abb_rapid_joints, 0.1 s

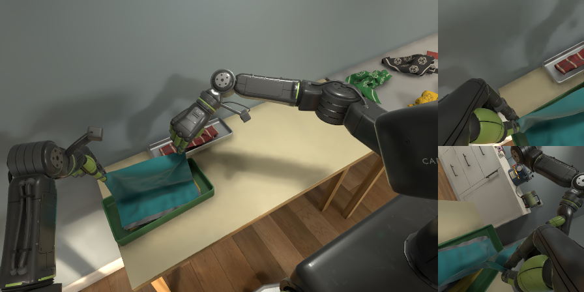R joints 84 9 -83 57 131 -60 -90, 546 114 958, 19 40 -90, -48 84 27, 0, tips 12 39 125, 17 50 125, 7 45 63, -10 43 56, -22 41 51. L joints 59 56 -37 90 72 -81 26, 553 331 976, -10 -26 -96, -100 2 9, 0, tips 13 -43 125, 18 -52 126, 7 -45 63, -10 -43 56, -22 -42 51. Torso joints 376. Base. Camera 53 259 1515, 59 -32 -74, -50 -87 -2
T_ROB_R: MoveAbsJ [84.3,8.9,-82.9,56.7,130.6,-60.4,-89.8], vmax, fine, tool0;
T_ROB_R: g_MoveTo 0.0;
T_ROB_R: Set_thumb [12.5,38.8,125.2];
T_ROB_R: Set_index [16.8,50.5,125.2];
T_ROB_R: Set_middle [6.6,44.9,62.8];
T_ROB_R: Set_ring [-9.7,43.2,55.8];
T_ROB_R: Set_little [-21.9,41.4,51.2];
T_ROB_L: MoveAbsJ [59.2,56.1,-37.1,89.7,71.9,-80.8,25.9], vmax, fine, tool0;
T_ROB_L: g_MoveTo 0.0;
T_ROB_L: Set_thumb [13.3,-43.0,124.9];
T_ROB_L: Set_index [18.5,-51.9,125.9];
T_ROB_L: Set_middle [6.6,-44.9,62.9];
T_ROB_L: Set_ring [-10.0,-43.0,55.9];
T_ROB_L: Set_little [-21.9,-42.0,50.6];
Set_torso [375.9];
Set_base [0.0,0.0,0.0];

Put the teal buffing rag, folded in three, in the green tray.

T_ROB_R: MoveAbsJ [83.4,7.6,-82.6,53.8,130.5,-61.5,-91.5], vmax, fine, tool0;
T_ROB_R: Set_thumb [15.7,52.4,120.9];
T_ROB_R: Set_index [18.7,37.9,121.4];
T_ROB_R: Set_middle [6.6,44.2,63.3];
T_ROB_R: Set_ring [-9.9,42.8,55.8];
T_ROB_R: Set_little [-21.3,40.6,51.6];
T_ROB_L: MoveAbsJ [58.2,55.6,-37.2,88.8,71.3,-79.1,25.2], vmax, fine, tool0;
T_ROB_L: Set_thumb [15.9,-55.7,120.7];
T_ROB_L: Set_index [19.3,-37.8,120.3];
T_ROB_L: Set_middle [6.6,-44.4,63.2];
T_ROB_L: Set_ring [-10.2,-42.5,56.2];
T_ROB_L: Set_little [-21.3,-41.3,51.0];
Set_base [0.0,-0.2,0.0];
